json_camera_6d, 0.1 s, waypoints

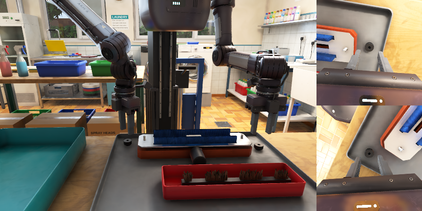R -110 81 719, 0 95 30, 64 23 -73, 42. L 345 82 687, 0 95 31, 100 -3 8, 42. Base. Camera 366, 0 -95 -31
{"right": {"position": [-0.110, 0.081, 0.719], "rotation": [0.767, -0.197, 0.610, 0.641, 0.231, -0.732], "gripper": 0.042}, "left": {"position": [0.345, 0.082, 0.687], "rotation": [-0.085, -0.305, 0.949, 0.996, -0.025, 0.081], "gripper": 0.042}, "base": [0.000, 0.000, 0.000]}

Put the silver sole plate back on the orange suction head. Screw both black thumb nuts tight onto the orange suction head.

{"right": {"position": [-0.111, 0.082, 0.719], "rotation": [0.767, -0.197, 0.610, 0.641, 0.230, -0.732], "gripper": 0.042}, "left": {"position": [0.346, 0.091, 0.689], "rotation": [-0.214, -0.300, 0.930, 0.977, -0.065, 0.204], "gripper": 0.042}, "base": [0.000, 0.000, 0.001]}
